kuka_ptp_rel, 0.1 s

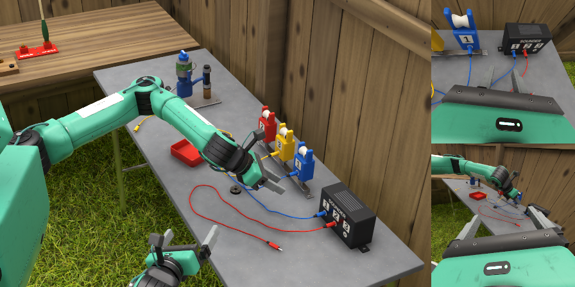R joints 37 15 -12 124 -103 70 -37, 536 -37 210, 30 95 -7, 89 -26 37, 110. L joints 97 46 -91 101 -133 74 74, 748 260 120, 76 15 -64, 20 -98 1, 40. Torso joints 396. Base. Camera 633 -1029 1153, -3 82 -57, 100 4 0

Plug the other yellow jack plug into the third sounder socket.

R: PTP_REL {A1 -0.26, A2 0.01, A3 -0.01, A4 0.01, A5 0.01, A6 -0.09, A7 -0.24}
L: PTP_REL {A1 -0.17, A2 4.35, A3 0.22, A4 3.25, A5 0.87, A6 -2.42, A7 -2.65}
SET_torso({t1 1.8})
